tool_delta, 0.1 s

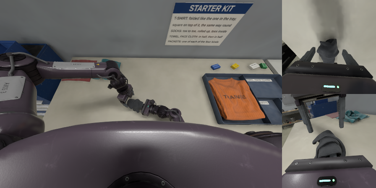R -40 667 251, -89 28 37, 40 6 91, 4. L -81 616 265, 18 98 -8, 38 0 92, 92. Base. Head 0 63. Camera 713, 0 89 45, 100 0 0

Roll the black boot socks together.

R500500500500500500498 L501502532500500500500 B500500500 E500500
